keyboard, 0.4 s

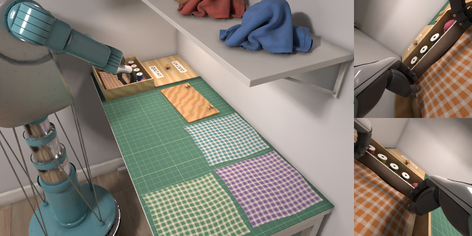R -276 747 1319, 9 99 15, 91 -14 39, 9, tips 15 36 124, 21 60 125, 4 61 125. L -357 747 1501, 9 99 15, -91 14 -40, 10, tips 15 -35 124, 21 -60 125, 4 -61 125. Base. Camera 1587, -2 59 80, 100 4 0

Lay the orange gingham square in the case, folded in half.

R> f2 z11 index 0 1 1 middle 0 2 1 L> a1 f2 z10 thumb 0 1 -1
